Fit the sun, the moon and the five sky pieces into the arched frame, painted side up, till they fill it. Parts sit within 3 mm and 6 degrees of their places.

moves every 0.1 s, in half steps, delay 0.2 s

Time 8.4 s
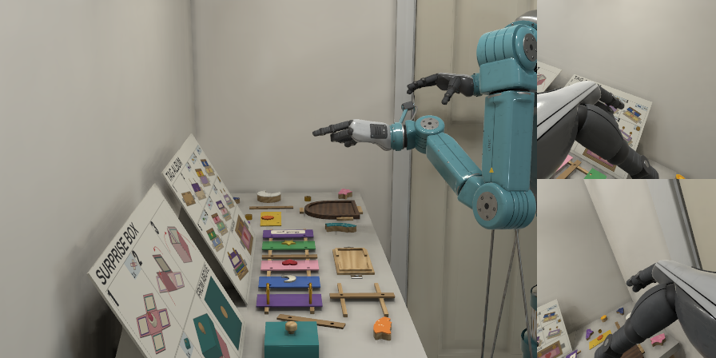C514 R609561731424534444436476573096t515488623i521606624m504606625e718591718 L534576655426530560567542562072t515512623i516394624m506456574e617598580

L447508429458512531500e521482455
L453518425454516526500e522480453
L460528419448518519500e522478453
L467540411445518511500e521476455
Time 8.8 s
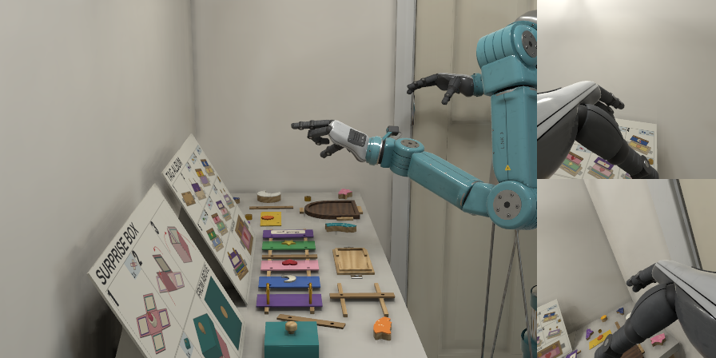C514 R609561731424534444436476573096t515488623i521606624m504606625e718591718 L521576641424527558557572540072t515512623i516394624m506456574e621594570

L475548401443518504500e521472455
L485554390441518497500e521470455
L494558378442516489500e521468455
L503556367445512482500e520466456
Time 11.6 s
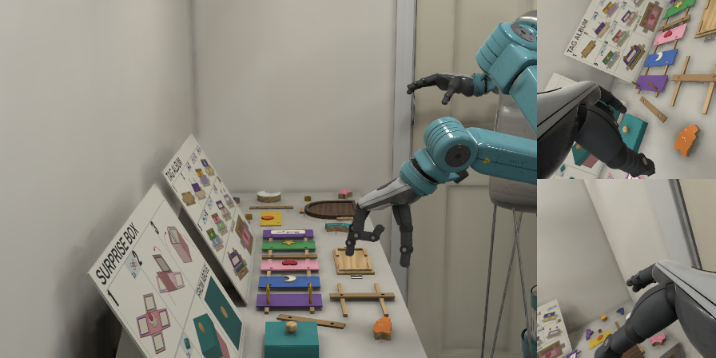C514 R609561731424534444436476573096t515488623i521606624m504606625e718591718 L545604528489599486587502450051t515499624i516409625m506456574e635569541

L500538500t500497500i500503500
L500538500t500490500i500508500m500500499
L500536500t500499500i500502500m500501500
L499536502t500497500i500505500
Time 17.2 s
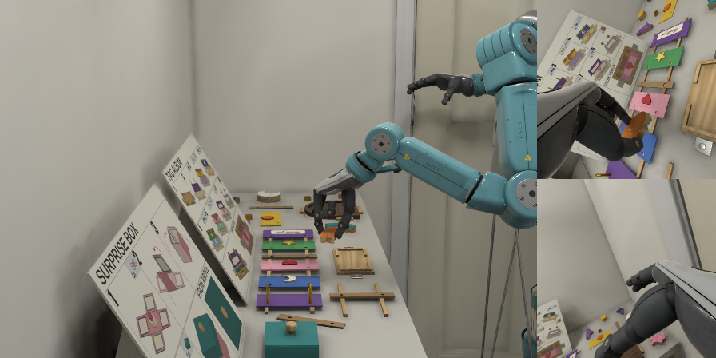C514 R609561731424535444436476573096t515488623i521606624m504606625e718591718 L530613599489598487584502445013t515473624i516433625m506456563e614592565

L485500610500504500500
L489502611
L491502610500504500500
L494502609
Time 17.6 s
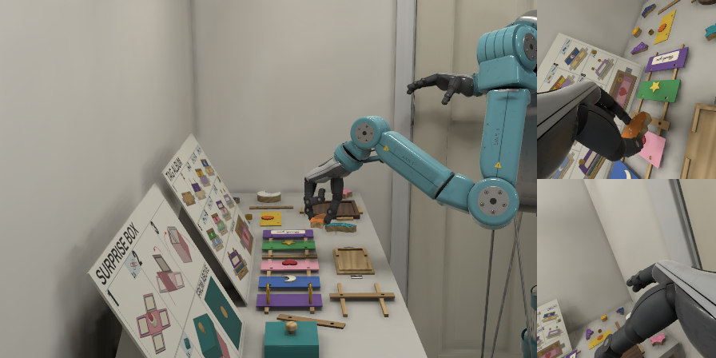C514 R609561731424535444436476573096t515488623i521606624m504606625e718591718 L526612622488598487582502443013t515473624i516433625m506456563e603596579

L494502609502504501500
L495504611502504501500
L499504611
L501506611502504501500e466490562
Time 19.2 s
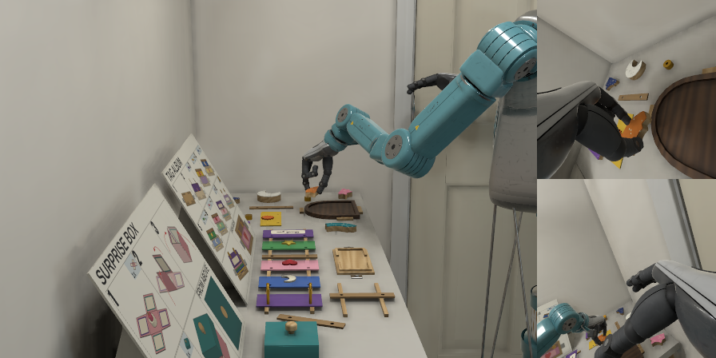C514 R609561731424535444436476573096t515488623i521606624m504606625e718591718 L531623717486598488576503435013t516473624i516433625m506455563e578577637

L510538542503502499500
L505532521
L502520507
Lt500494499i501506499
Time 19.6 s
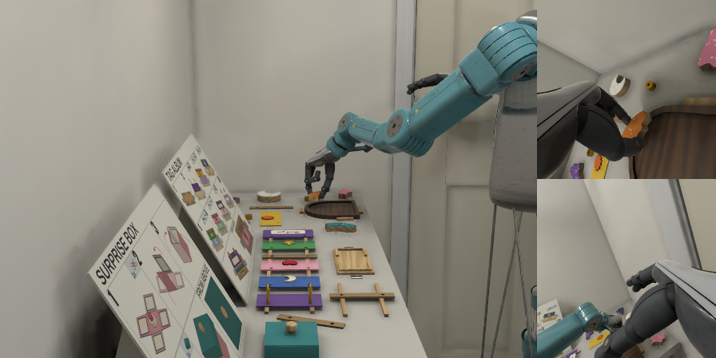C514 R609561731424534444436476573096t515488623i521606624m504606625e718591718 L533630727486598489575503434004t517467622i516440623m506455563e581571648

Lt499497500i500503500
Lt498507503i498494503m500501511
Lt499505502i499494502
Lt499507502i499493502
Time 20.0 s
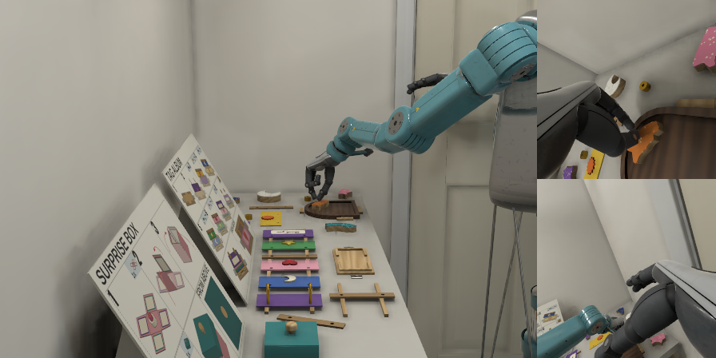C514 R609561731424534444436476573096t515488623i521606624m504606625e718591718 L533631727486598489575503434000t517461622i517445622m506455563e582571648

L500498500501500498500t499508501i499493501m500500502
L501496498504502495500t499513501i499489501m500500501
L501494496510502491500t500514500i500488500
L501494492516502487500t500510500i500491500
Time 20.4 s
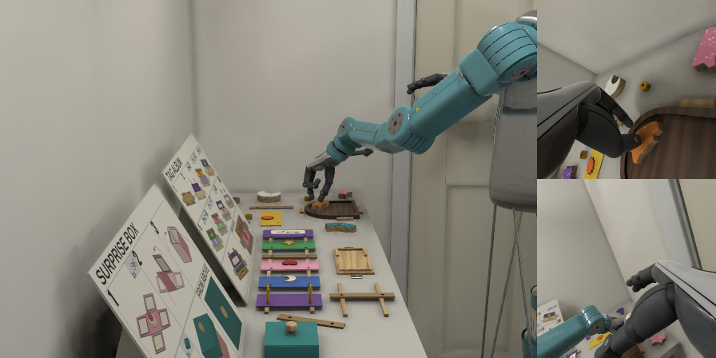C514 R609561731424534444436476573096t515488623i521606624m504606625e718591718 L533631727487599490575503434010t515470624i515435625m506456574e581572647

L503496493519504484500
L502500490520504480500
L501500492522506481500
L501498492520504482500
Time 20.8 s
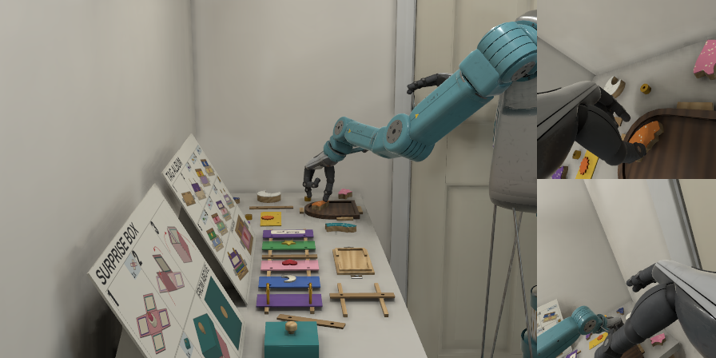C514 R609561731424534444436476573096t515488623i521606624m504606625e718591718 L534630726500600503574502432027t515482624i515424625m506456574e579576640

L501500492516504485500
L501500496512502490500
L501502498507502492500
L500498500
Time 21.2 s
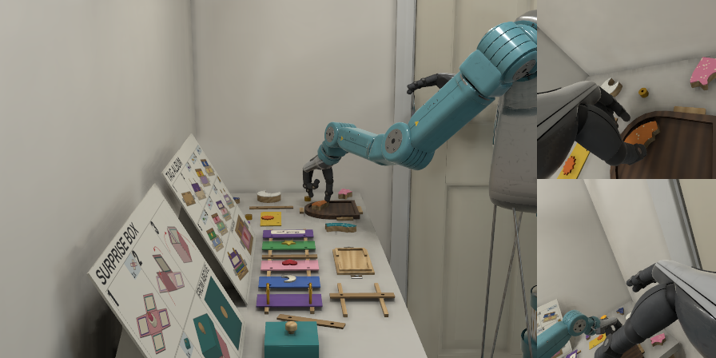C514 R609561731424534444436476573096t515488623i521606624m504606625e718591718 L534630725510598514572503431027t515482624i515424625m506456574e578579635

hold
hold
L501512498
L501522498
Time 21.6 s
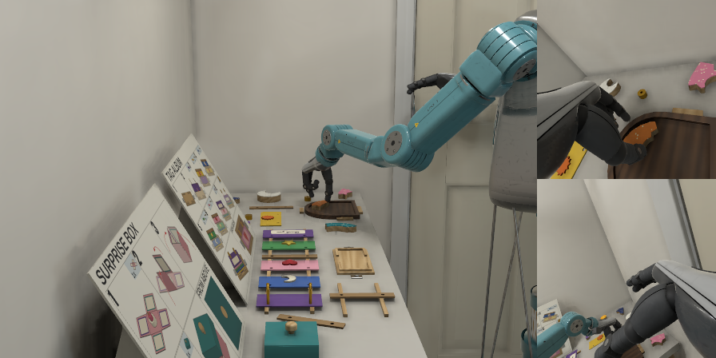C514 R609561731424534444436476573096t515488623i521606624m504606625e718591718 L534629725513598516572502430027t515482624i515424625m506456574e577579635

L503524499
L503516499502500501500
L501510498
hold
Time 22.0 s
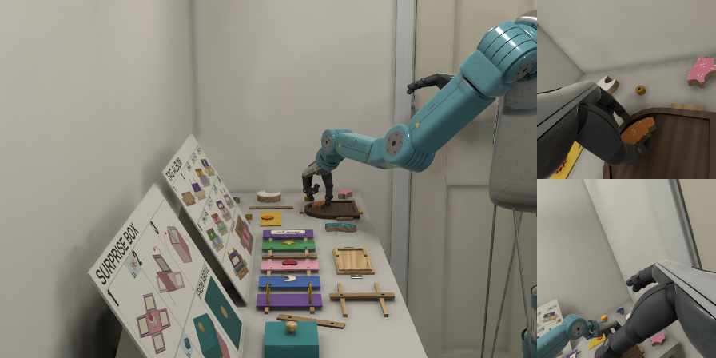C514 R609561731424534444436476573096t515488623i521606624m504606625e718591718 L535633725513598516572503430027t515482624i515424625m506456574e578580635

hold
Lt501497500i500502500
Lt501491500i500508500
Lt500488500i500511500
Lt500489500i500512500
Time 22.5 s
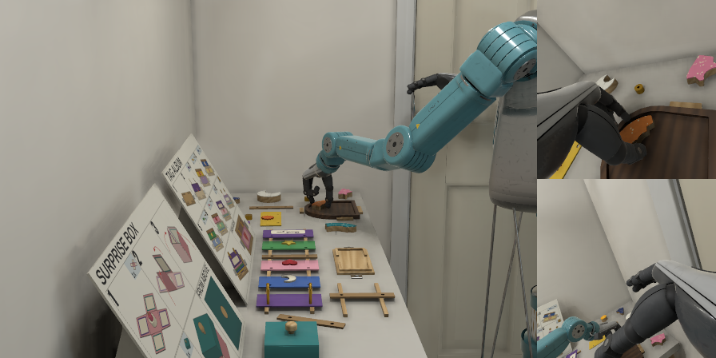C514 R609561731424534444436476573096t515488623i521606624m504606625e718591718 L535634725512598517572503430020t516477624i515428626m506456574e578580635

Lt500497499i500503499
Lt501494498i501507498m500500498
Lt501489496i502511496m500500497
Lt501488497m500500497
Li501512497m500500497
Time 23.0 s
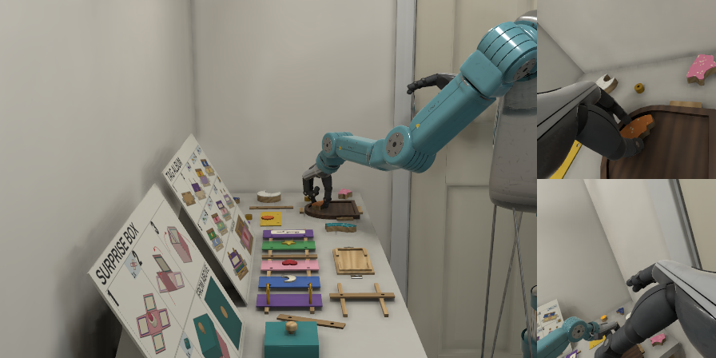C514 R609561731424534444436476573096t515488623i521606624m504606625e718591718 L535634724512598517572503430013t515473624i515433625m507456573e578580634

Lt501488497m500500497
Lm500500497
Lm500500497
hold
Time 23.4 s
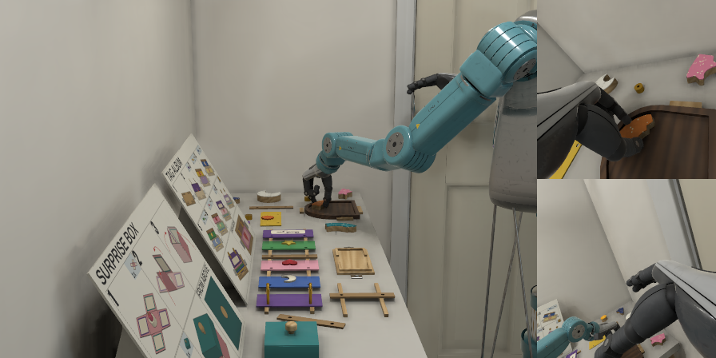C514 R609561731424534444436476573096t515488623i521606624m504606625e718591718 L535634724512598517572503430013t516473624i515434625m507456569e578580635

Lm500500497
L497498501500496500500
L495496502500492500500m500500497
L492494504500488500500
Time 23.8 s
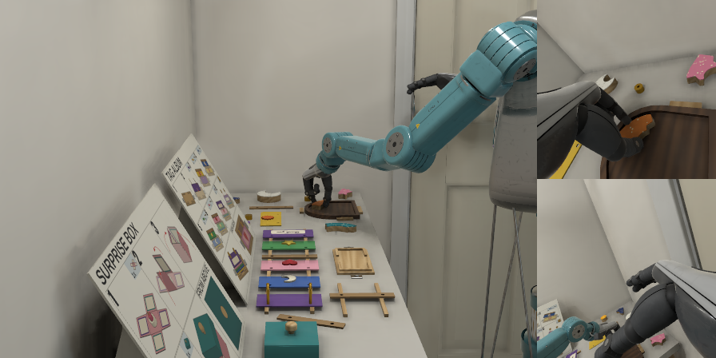C514 R609561731424534444436476573096t515488623i521606624m504606625e718591718 L534634725512598517572503431013t516473624i515434625m507456565e578580635

L490492503498486499500
L490492503498486499500t500488497m500499499
L495496502500490500500
L497504501500496500500
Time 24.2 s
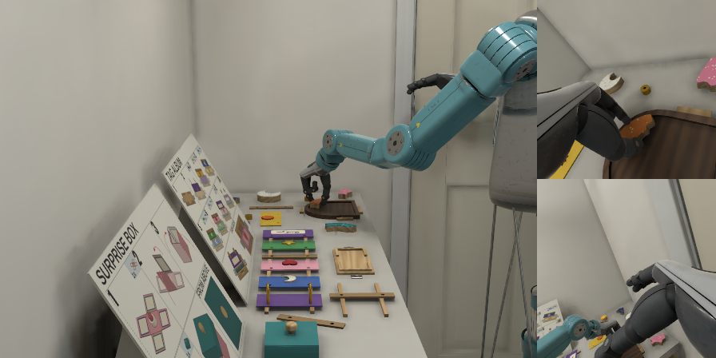C514 R609561731424534444436476573096t515488623i521606624m504606625e718591718 L533632725511598517578502438013t515473624i515434625m507456563e579579637

L498506499
L497504501
L497502501
hold
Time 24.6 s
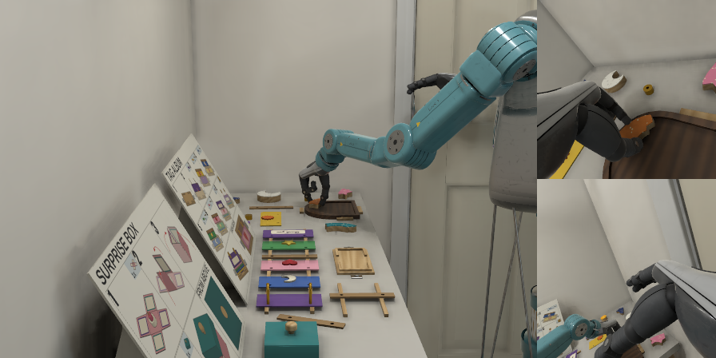C514 R609561731424534444436476573096t515488623i521606624m504606625e718591718 L532633725511598518580502439013t515473624i515434625m507455563e579579637

hold
Lt501492498i502508498
L500502500t500498500i500502500
Lt500501500i500499500
Lt500501500i500499500
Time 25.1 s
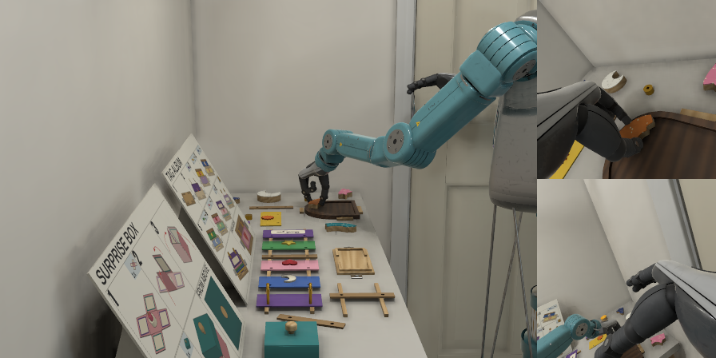C514 R609561731424534444436476573096t515488623i521606624m504606625e718591718 L532633726511598518580502439014t515473624i515433625m507455563e579578638

Lt500502500i500498500
Lt500502500i500498500
Lt500504500i500497500
Li500497500m500501503
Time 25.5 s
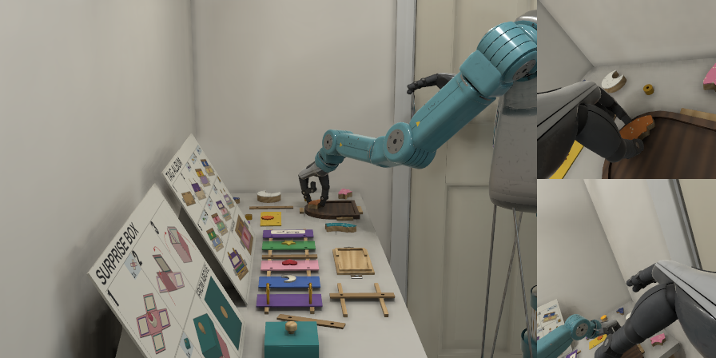C514 R609561731424534444436476573096t515488623i521606624m504606625e718591718 L532634726511598518580502439017t515475624i515431625m507455563e579578638

Li500497500m500501506
Lt500502500
L500496500m500500506
L501478498m499500506
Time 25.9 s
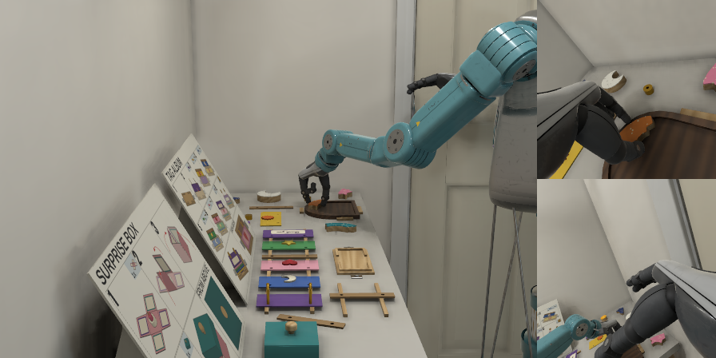C514 R609561731424534444436476573096t515488623i521606624m504606625e718591718 L532634726511598518580502439022t515479624i515427625m507456568e579578638

L500458496500502500500
L501444485500512500500
L503440474500524500500m500500501e467500456
L503454463500532500500e462498447
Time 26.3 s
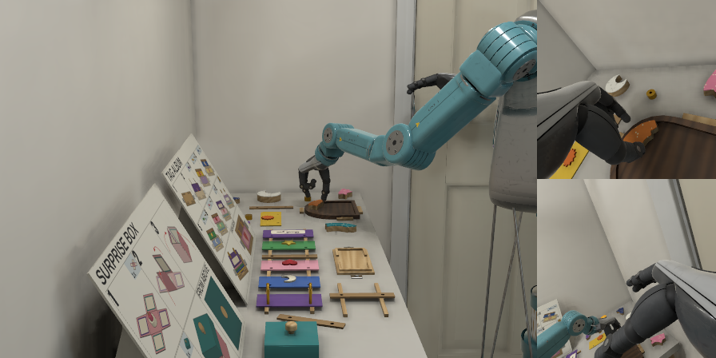C514 R609561731424534444436476573096t515488623i521606624m504606625e718591718 L532626724511598517577502437023t514479624i515426625m506456574e578579635

L505470459501536498500e468500450
L507482458501538498500e472500453
L507486458500538500500
L507492458498538499500
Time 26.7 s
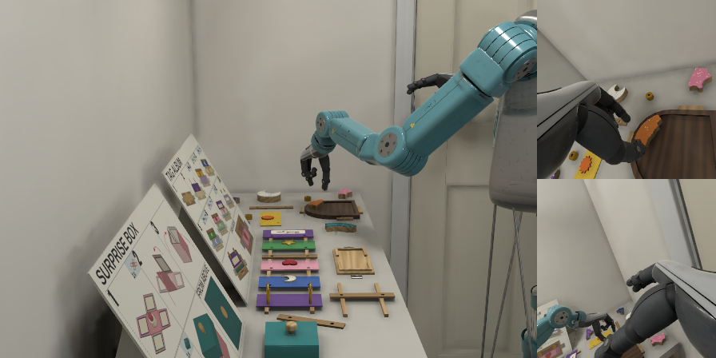C514 R609561731424534444436476573096t515488623i521606624m504606625e718591718 L533618716515598515560503420023t514479624i515426625m506457574e571579624

L508496456499538497500
L507498458501536498500
L507500458501536498500
L508502456500536500500
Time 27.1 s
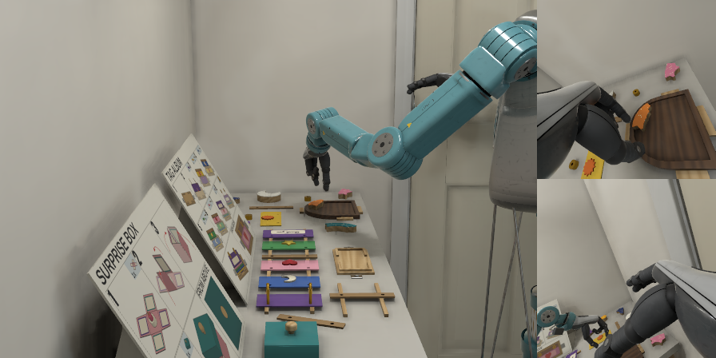C514 R609561731424534444436476573096t515488623i521606624m504606625e718591718 L535617705518598509533503405023t514479624i515426625m506457574e567578616

L508502456500536500500
L508504456500538500500
L508506456499538497500
L508508456499536497500
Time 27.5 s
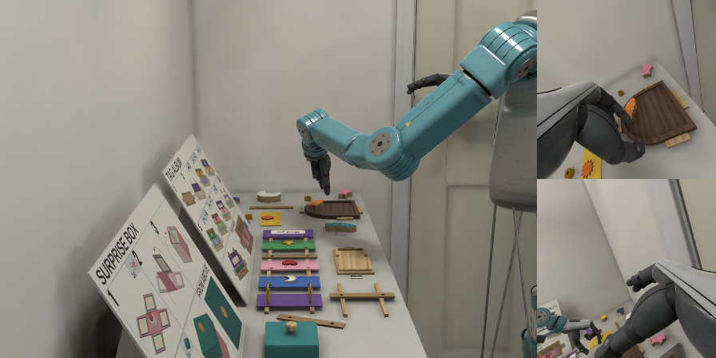C514 R609561731424534444436476573096t515488623i521606624m504606625e718591718 L537617697520598505509503400023t514479624i515426625m506457574e564577610

L509508459500536500500
L510510457500536500500
L509512459498536499500
L508514462498532499500
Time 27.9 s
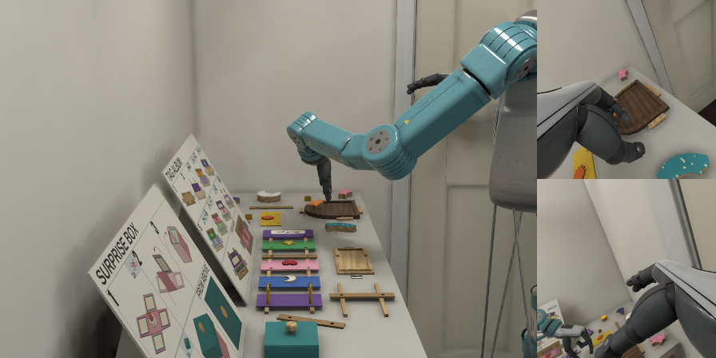C514 R609561731424534444436476573096t515488623i521606624m504606625e718591718 L539619688520598500482503402023t514479624i515426625m506457574e562575607

L507516469498526499500
L506518477498520499500
L506518485500514500500
hold
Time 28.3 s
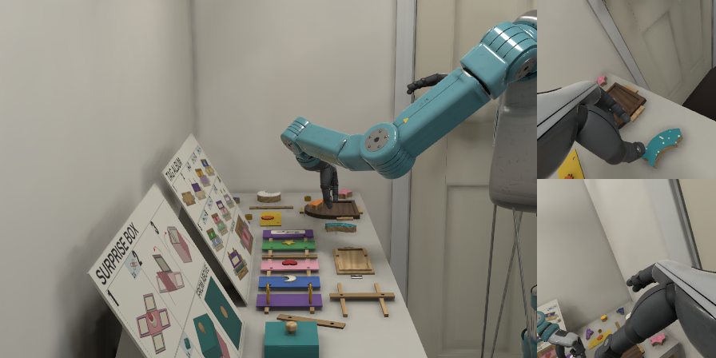C514 R609561731424534444436476573096t515488623i521606624m504606625e718591718 L540623681520598495463503407023t514479624i515426625m506457574e561575606

L501504498
L500500500
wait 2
L503508499
L506518496
L513528494
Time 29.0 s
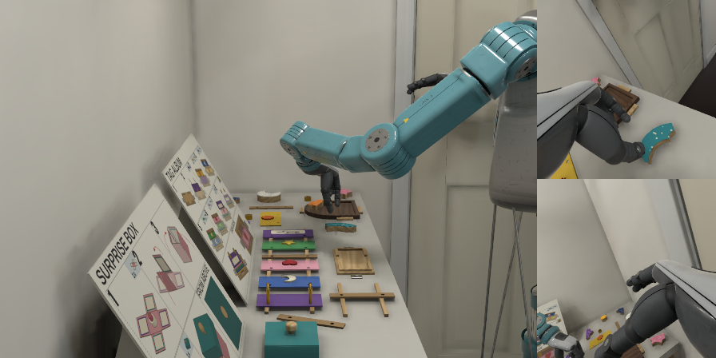C514 R609561731424534444436476573096t515488623i521606624m504606625e718591718 L541624680520598494461503408023t514479624i515426625m506457574e562575606

L521532491
L521534491
L516530491
L510526495
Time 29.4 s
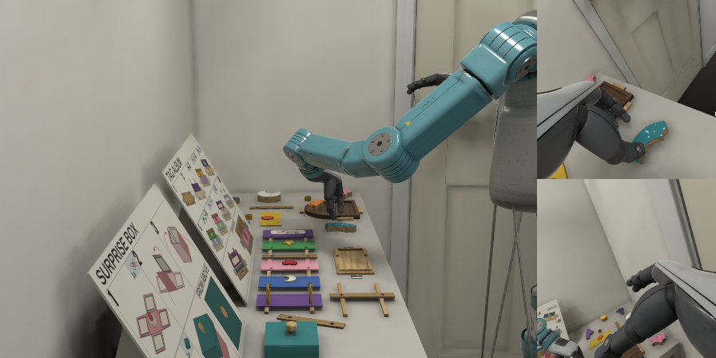C514 R609561731424534444436476573096t515488623i521606624m504606625e718591718 L544630678520598494461503408023t514479624i515426625m506457574e564578604

L504518500
L501512498
hold
hold
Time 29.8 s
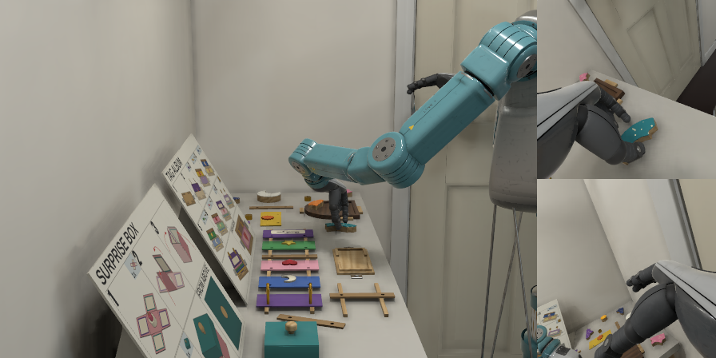C514 R609561731424534444436476573096t515488623i521606624m504606625e718591718 L546635677520598494461503408023t514479624i515426625m506457574e566579603

hold
Lt501495500i500506500
Lt500489500i500512500
Li500512500
Lt500491501i500506500
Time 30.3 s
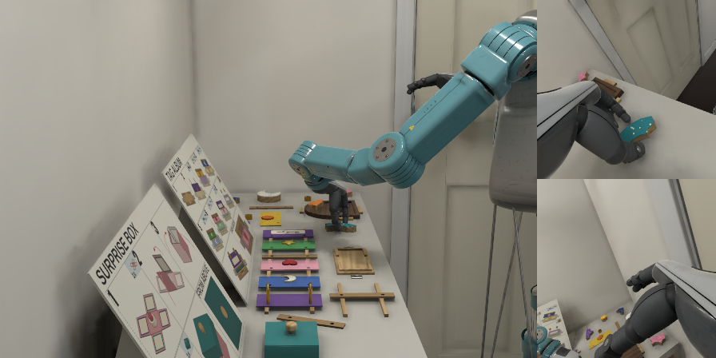C514 R609561731424534444436476573096t515488623i521606624m504606625e718591718 L546635677520598494461503408019t515477624i515429625m506457574e566579603

Lt500501500
Lt501497499i501507498m500500499
Lt501492497i502512496m500500497
Lt501488496i502513496
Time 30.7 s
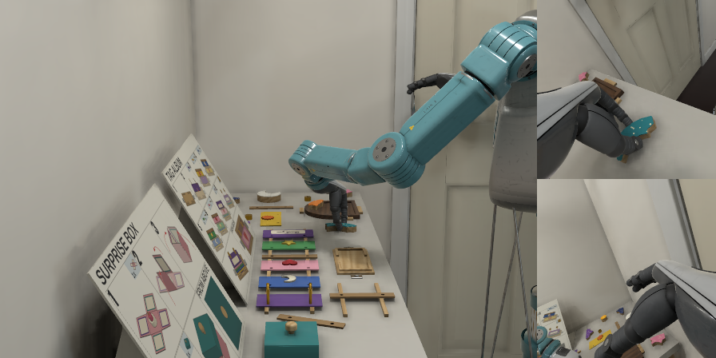C514 R609561731424534444436476573096t515488623i521606624m504606625e718591718 L546635677520598494461503408011t515472625i515436626m506457574e565579603

Lt501487496m500500497
Lt502486496i502512496m500500497
Lm500500497
Lm500500497
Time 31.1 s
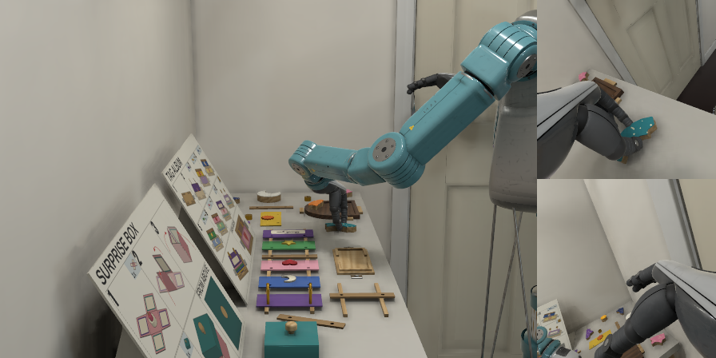C514 R609561731424534444436476573096t515488623i521606624m504606625e718591718 L546635677520598494461503408009t515471624i515438625m506456571e566579603

hold
L500496500m500500497
L499476502
L499456504500494500500m500500497
L497446507500482500500
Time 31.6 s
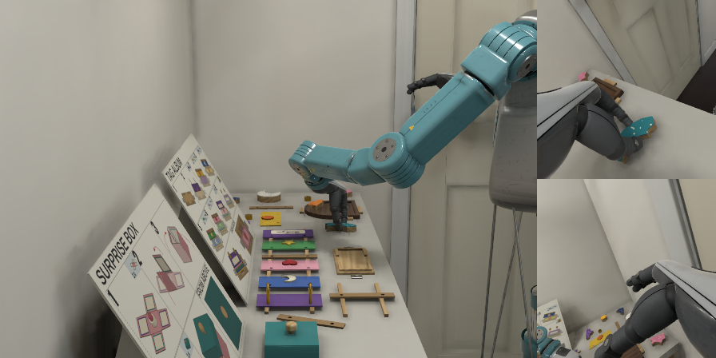C514 R609561731424534444436476573096t515488623i521606624m504606625e718591718 L546634677520598494461503408009t515471624i516438625m506456566e565579603

L496448511500472500500
L492458516500466500500m500499498
L491472518501464498500
L492482516501462498500
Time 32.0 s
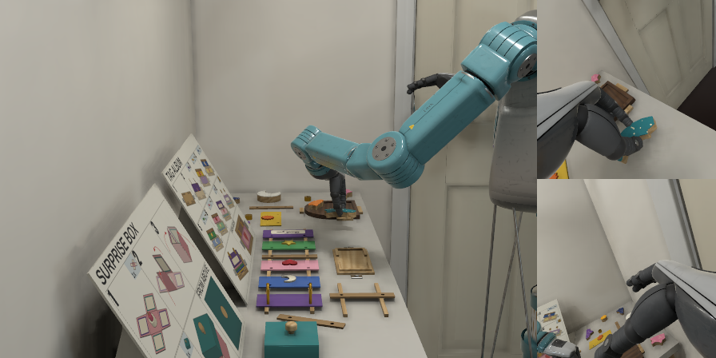C514 R609561731424534444436476573096t515488623i521606624m504606625e718591718 L545624679520598497475502403009t515471624i516438625m506456564e564578598

L492484516500462500500
L492488516500462500500
L491490518500462500500
L494494517500462500500
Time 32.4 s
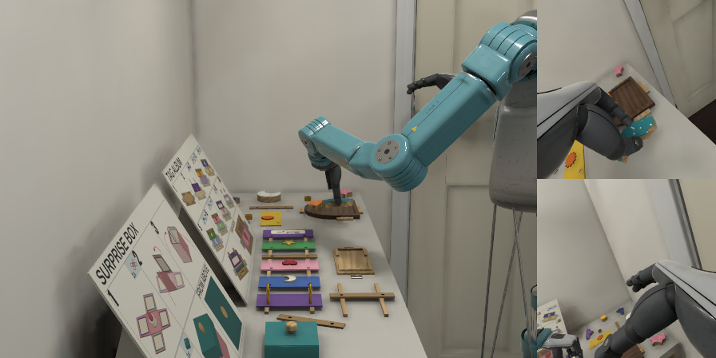C514 R609561731424534444436476573096t515488623i521606624m504606625e718591718 L543620683521598503502502400010t515471624i516438625m506455562e566580596

L494494517500462500500
L494494517502462501500
L494496517500462500500
L494498517500462500500
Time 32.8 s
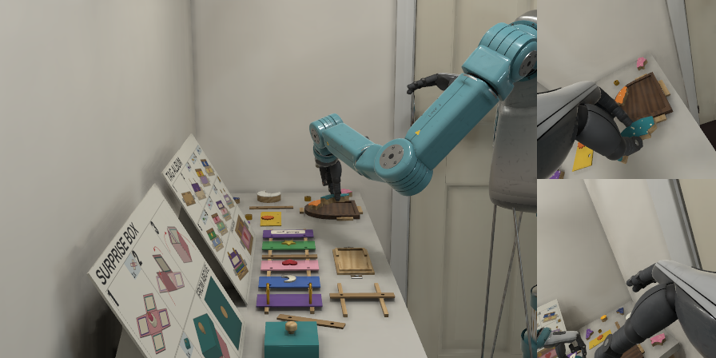C514 R609561731424534444436476573096t515488623i521606624m504606625e718591718 L541618687519598508530502405010t515471624i516438625m506455562e569582596

L493498519500462500500
L494498517499462502500
L494498517499462502500
L494500517500462500500
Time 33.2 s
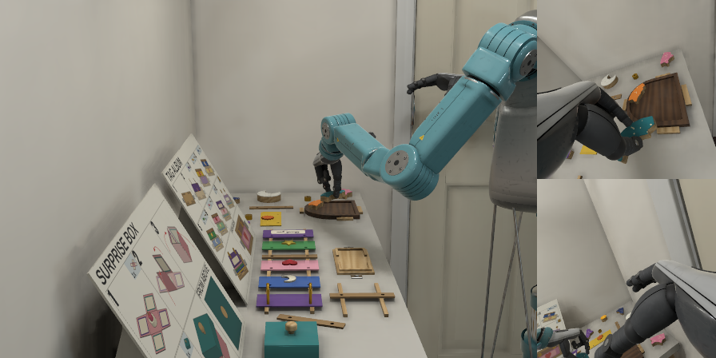C514 R609561731424534444436476573096t515488623i521606624m504606625e718591718 L540617691517598513555502417010t515471624i516438625m506455562e573585599

L494502517500462500500
L496502518500462500500
L496500518500462500500
L493502519499462502500
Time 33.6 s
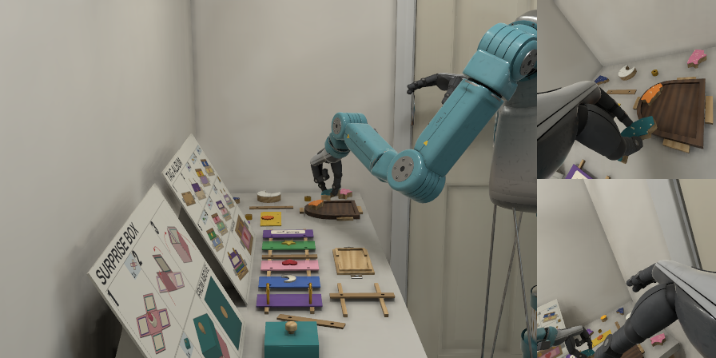C514 R609561731424534444436476573096t515488623i521606624m504606625e718591718 L538618695512598517576502435010t515471624i516438625m506455562e578589605

L493504519499462502500
L496504518500462500500
L496504518500462500500
L495504519499464502500e500492534
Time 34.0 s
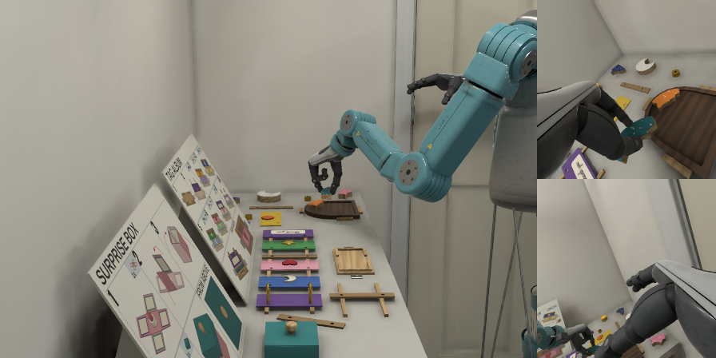C514 R609561731424534444436476573096t515488623i521606624m504606625e718591718 L537618698507598520591502459010t515471624i516438625m506455562e583591614

L495506519499464502500e483484528
L492506516500462500500e478480530
L494506517500462500500e480478535
L494506517500462500500e482474538
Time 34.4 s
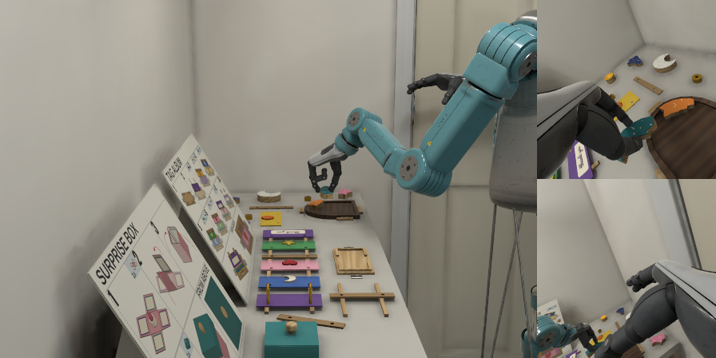C514 R609561731424535444436476573096t515488623i521606624m504606625e718591718 L535619703500598521599502489010t515471624i516438625m506455562e582588621

L494508517500462500500e494476545
L494510517500462500500e508480552
L495514519500462500500e515482557
L495516519500462500500
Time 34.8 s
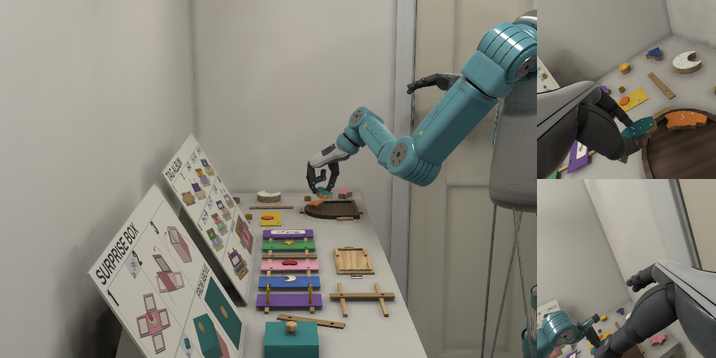C514 R609561731424534444436476573096t515488623i521606624m504606625e718591718 L534621706495598520599502514010t515471624i516438625m506455562e580583630

L496518518500464500500
L496518516500468500500
L497522514500474500500
L498524510500482500500e501472532
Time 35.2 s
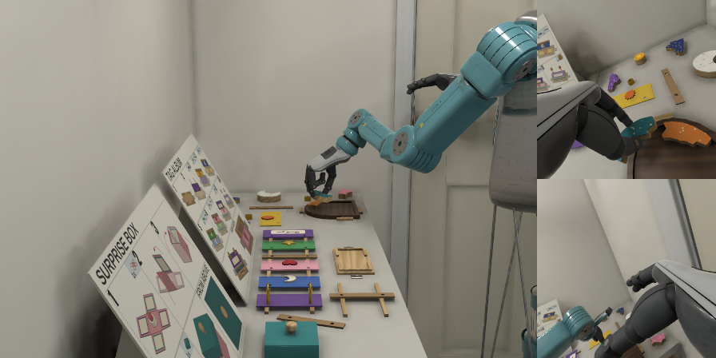C514 R609561731424534444436476573096t515488623i521606624m504606625e718591718 L532624710490598518592502540010t515471624i516438625m506455562e584578642

L499522504500490500500e495480519
L497512501e497490507
L500504500500498500500e499498502
L500500500
